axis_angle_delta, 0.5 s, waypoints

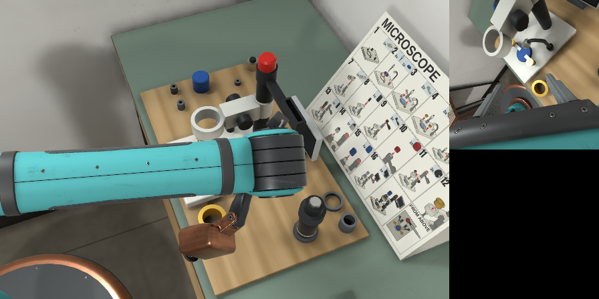R 548 144 185, -21 52 -83, 87 -29 -40, 83. Camera 488 -284 864, 8 57 -82, 99 -14 -1

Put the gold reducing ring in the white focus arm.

position: -3.2 -1.7 -6.8; rotation: -0.93 -0.37 -0.02 24.9
